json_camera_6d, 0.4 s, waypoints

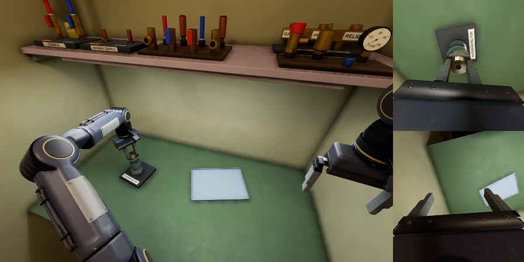R 308 141 352, 0 80 60, -91 -25 33, 110. L -322 114 808, 0 80 60, -68 44 -59, 32. Base. Camera 741, 0 -80 -60
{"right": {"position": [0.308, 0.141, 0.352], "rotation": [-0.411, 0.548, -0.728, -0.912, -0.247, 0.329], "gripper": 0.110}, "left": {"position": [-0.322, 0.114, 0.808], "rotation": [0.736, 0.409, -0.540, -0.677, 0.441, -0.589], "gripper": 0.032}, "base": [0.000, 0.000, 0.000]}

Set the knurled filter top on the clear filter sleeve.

{"right": {"position": [0.308, 0.141, 0.352], "rotation": [-0.411, 0.549, -0.727, -0.912, -0.247, 0.328], "gripper": 0.110}, "left": {"position": [-0.321, 0.120, 0.813], "rotation": [0.736, 0.409, -0.540, -0.677, 0.441, -0.589], "gripper": 0.027}, "base": [0.000, 0.000, 0.000]}
